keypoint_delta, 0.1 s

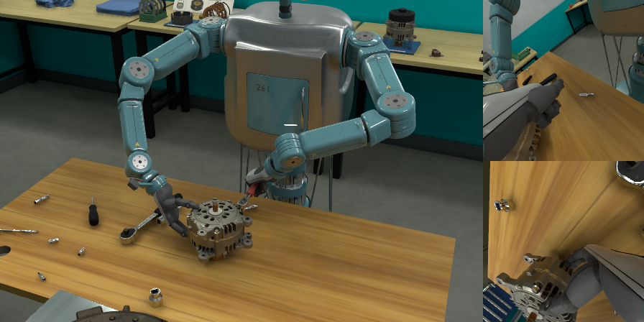R -128 864 1238, 87 0 -49, -1 100 -1, 80, tips 21 -1 125, 22 94 125, 3 94 125. L 52 859 1323, 13 99 10, 89 -7 -45, 0, tips 54 -100 78, 24 -43 56, 5 -40 53. Base. Camera 958, -1 48 87, 100 1 0

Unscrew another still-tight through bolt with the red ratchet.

R504501497500514500502484503t506556489i498464496m501480498 L463504508494500514491500501t500500500i500496499m499494499 B500500500
